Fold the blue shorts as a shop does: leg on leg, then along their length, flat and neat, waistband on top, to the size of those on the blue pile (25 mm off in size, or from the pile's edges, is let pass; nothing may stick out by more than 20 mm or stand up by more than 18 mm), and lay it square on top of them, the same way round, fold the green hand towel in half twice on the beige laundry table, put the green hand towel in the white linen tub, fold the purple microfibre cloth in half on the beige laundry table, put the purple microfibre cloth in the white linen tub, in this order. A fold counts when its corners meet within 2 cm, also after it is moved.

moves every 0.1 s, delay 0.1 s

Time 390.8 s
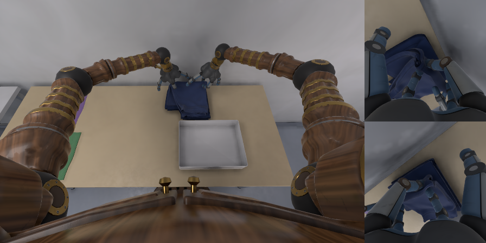C562 R540696427477597511517515402003t500487678i615500677m499510674r384500677e612592338 L489696427517597520477484596003t500510676i615500677m500488676r385500677e404599343

R503510503505501501500 L503510503505499501500
R503510503505501501500e499508498 L502510503505499501500
R503510502504501501500e499507497 L502511502505499501500
R503509502504501501500e499508497 L502510502504499500500
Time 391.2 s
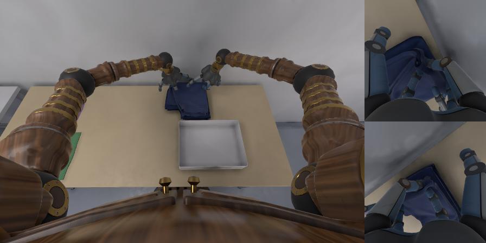C562 R541701429476595518515522404003t500487678i615500677m499510674r384500677e614595337 L490700429515595526476478595003t500511677i615500677m500488676r385500677e405601343

R503508501504501501500 L501508502504499500500
R502507501504501501500 L501507501503499501500
R502505501 L501505500502500501500
L500502499501500500500
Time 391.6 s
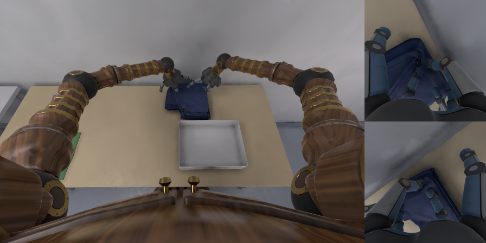C562 R542705431475594523514527405003t500487678i615500677m499510674r384500677e615597335 L491704430514594532475472593003t500511677i615500677m500488676r385500677e407603342

hold
hold
hold
Rt500525483i503500499m501473480r497500499 Lt500478485i503500499m500531477r497500499
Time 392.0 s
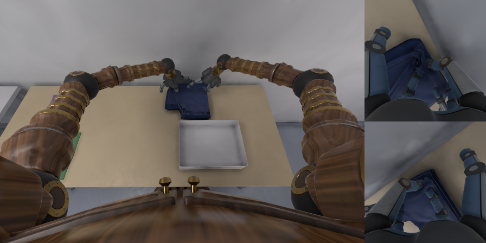C562 R542705431475594523514527405003t500487678i615500677m499510674r384500677e615598335 L491705431514594532475472593003t500511677i615500677m500488676r385500677e407604342

R501499499t500513491i515500492m501486492r486500493 L499499500t500490493i514500493m500517489r487500494
R500499500t500499498i522500487m501503502r479500488 L499498500t500503500i521500488m500499500r478500488
R500498500t500494500i524500484m501510505r475500483 Lt500508502m500492503r479500487
R500498500t500493500i517500487m501514505r484500489 L500498500t500510502i516500489m500488504r484500489
